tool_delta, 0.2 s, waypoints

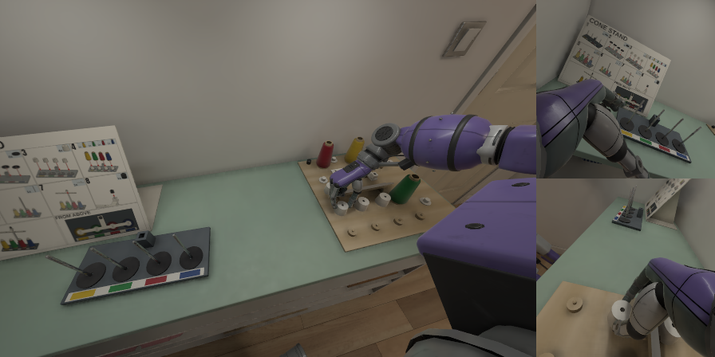R 225 451 326, 2 95 -32, -100 0 -6, 17, tips 15 22 124, 15 65 126, 7 43 68, -10 40 60. L -463 315 -60, 73 50 47, 55 0 -84, 96, tips 15 12 123, 21 -106 124, 4 -106 125, -13 -107 122. Base. Head -29 46. Camera 490, 0 72 70, 100 0 0

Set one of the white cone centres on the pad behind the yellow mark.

R507500481500500500486t501511498i502488497m500500498r500501498 L500500500 B500500500 E501500
